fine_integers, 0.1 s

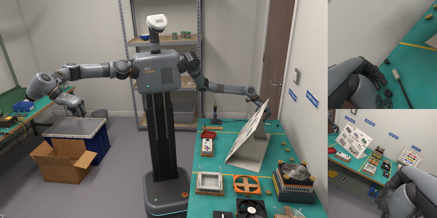R 500 -418 434, -12 15 -98, 43 90 8, 0, tips 24 44 80, 24 48 124, 6 44 75, -13 40 67. L 102 743 43, 2 4 -100, -61 -79 -5, 30, tips 17 -24 124, 26 -70 125, 6 -70 125, -13 -40 67. Base. Camera 1524 -149 910, -89 10 -44, 15 99 -8
50003,-41822,43419,-6440,-29126,-1798,0,2388,4417,8036,2351,4753,12395,560,4368,7504,-1310,4021,6688,10192,74312,4312,-29286,9980,-147,2950,1710,-2378,12382,2557,-6957,12491,560,-7000,12452,-1310,-4019,6680,0,0,0

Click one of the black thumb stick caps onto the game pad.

50013,-41824,43415,-6440,-29125,-1796,0,2313,4362,8028,2378,4670,12394,560,4402,7577,-1304,4022,6679,10437,74631,3706,-29286,9976,-136,2939,1691,-2319,12388,2545,-6982,12494,560,-7068,12381,-1312,-4018,6690,-1,0,-4
